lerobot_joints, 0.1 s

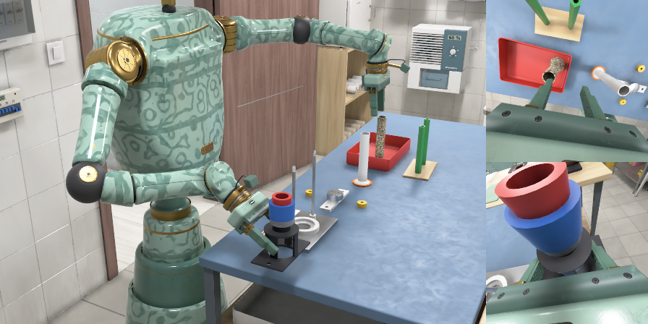R joints 24 48 -51 113 12 -66 86, 509 -245 85, 83 0 -55, 0 -100 0, 75. L joints 87 68 -86 85 117 -100 48, 485 466 203, 8 1 -100, 0 -100 -1, 54. Torso joints 421. Base. Camera 1056 -1315 753, -48 80 -37, 86 51 -2
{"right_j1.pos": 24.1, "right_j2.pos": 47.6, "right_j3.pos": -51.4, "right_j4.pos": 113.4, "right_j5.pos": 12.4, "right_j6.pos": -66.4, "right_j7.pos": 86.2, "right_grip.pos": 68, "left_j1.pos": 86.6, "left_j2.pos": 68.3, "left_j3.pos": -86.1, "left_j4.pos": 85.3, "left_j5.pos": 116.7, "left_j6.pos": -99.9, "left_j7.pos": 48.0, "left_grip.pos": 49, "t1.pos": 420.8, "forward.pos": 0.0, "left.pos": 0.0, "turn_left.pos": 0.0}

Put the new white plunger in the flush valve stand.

{"right_j1.pos": 24.1, "right_j2.pos": 47.7, "right_j3.pos": -51.3, "right_j4.pos": 113.8, "right_j5.pos": 12.6, "right_j6.pos": -66.6, "right_j7.pos": 86.3, "right_grip.pos": 59, "left_j1.pos": 88.0, "left_j2.pos": 70.4, "left_j3.pos": -88.9, "left_j4.pos": 99.2, "left_j5.pos": 109.2, "left_j6.pos": -91.9, "left_j7.pos": 57.2, "left_grip.pos": 49, "t1.pos": 419.4, "forward.pos": 0.1, "left.pos": 0.0, "turn_left.pos": 0.0}
